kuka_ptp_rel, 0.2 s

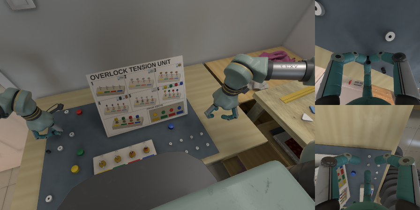R joints 95 75 -112 124 -126 89 48, 358 -379 136, 0 0 -100, -91 42 0, 36, tips 0 -26 132, 23 13 133, -23 13 133. L joints 79 42 -105 73 -114 77 -109, 558 329 34, 0 0 -100, -49 -87 0, 9, tips 0 13 132, 10 -5 131, -11 -6 132. Torso joints 389. Base. Head -18 51. Camera 98 -25 657, 59 -20 -79, -32 -95 0

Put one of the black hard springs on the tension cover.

L: PTP_REL {A1 4.22, A2 2.40, A3 -0.61, A4 9.13, A5 -1.93, A6 3.66, A7 5.04}
L: GRIP(0.0)
